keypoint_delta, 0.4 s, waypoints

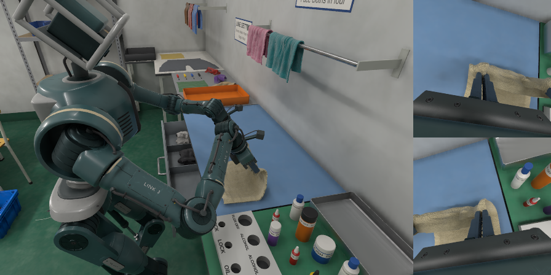R 177 547 683, 55 83 11, 20 0 -98, 4. L 140 545 854, 55 83 12, 22 0 -98, 5. Base. Camera 1472, 0 52 86, 100 0 0

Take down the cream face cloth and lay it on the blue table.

R417544478498500505500500497 L417546482503498496501498505 B500500500
